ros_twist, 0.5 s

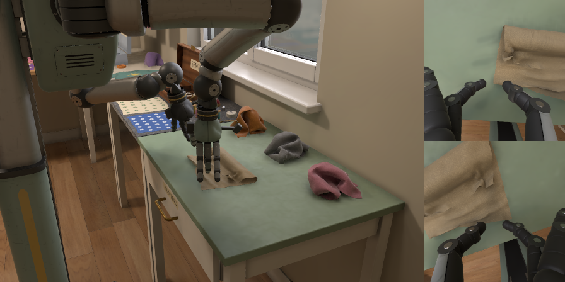R 367 -69 826, 0 2 -100, -37 -93 -2, 27, tips 0 -23 145, 23 101 131, 0 22 147, -23 102 130. L 390 127 827, 25 0 -97, 1 -100 0, 27, tips 0 23 145, 23 -100 132, 0 -22 147, -23 -101 131. Base. Camera -33 -996 1327, 38 84 -39, 91 -41 -1

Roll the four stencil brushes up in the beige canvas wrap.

right_twist: {linear: {x: -0.024, y: -0.004, z: -0.056}, angular: {x: 0.00, y: -0.03, z: 0.37}}
right_gripper: {position: 0.027}
right_thumb: {thumb_x: 0.000, thumb_y: 0.000, thumb_z: 0.000}
right_index: {index_x: 0.000, index_y: 0.000, index_z: 0.000}
right_middle: {middle_x: 0.000, middle_y: 0.000, middle_z: 0.000}
right_ring: {ring_x: 0.000, ring_y: 0.000, ring_z: 0.000}
left_twist: {linear: {x: -0.007, y: -0.058, z: -0.058}, angular: {x: -0.02, y: 0.32, z: 0.00}}
left_gripper: {position: 0.027}
left_thumb: {thumb_x: 0.000, thumb_y: 0.000, thumb_z: 0.000}
left_index: {index_x: 0.000, index_y: 0.000, index_z: 0.000}
left_middle: {middle_x: 0.000, middle_y: 0.000, middle_z: 0.000}
left_ring: {ring_x: 0.000, ring_y: 0.000, ring_z: 0.000}
cmd_vel: {linear: {x: 0.000, y: 0.000}, angular: {z: 0.000}}
